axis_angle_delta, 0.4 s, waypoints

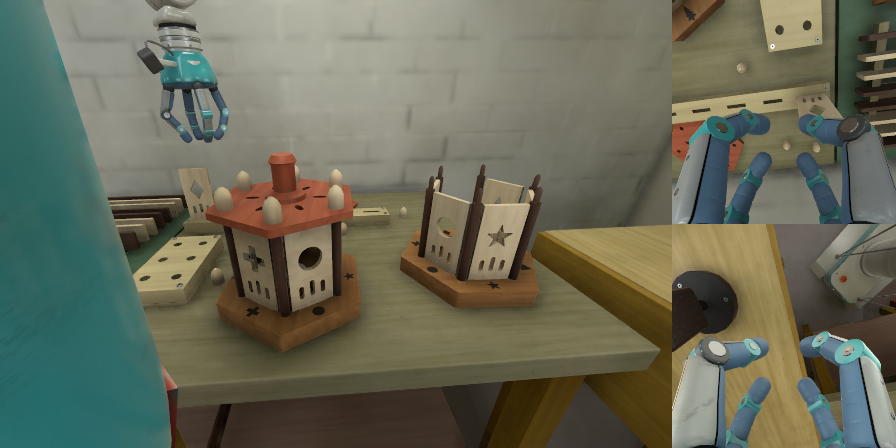R 421 -284 235, -1 -1 -100, 5 100 -1, 39, tips 0 -26 123, 26 0 123, 0 26 123, -26 0 123. L 277 621 204, 2 0 -100, -100 -5 -2, 37, tips 0 25 123, 24 0 123, 0 -25 123, -25 0 123. Base. Head 52 24. Camera 155 72 254, 56 72 -42, 78 -62 -2

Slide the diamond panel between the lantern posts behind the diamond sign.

right position: 0.0 0.0 0.0; gripper: 3.9; thumb: 0.0 0.0 0.0; index: -0.1 0.0 0.0; middle: 0.0 0.0 0.0; ring: 0.0 0.0 0.0
left position: -2.5 4.7 -3.1; rotation: 0.04 -0.03 1.00 7.5; gripper: 3.7; thumb: 0.0 0.0 0.0; index: 0.0 0.0 0.0; middle: 0.0 0.0 0.0; ring: -0.1 0.0 0.0
base: 0.0 0.0 0.0
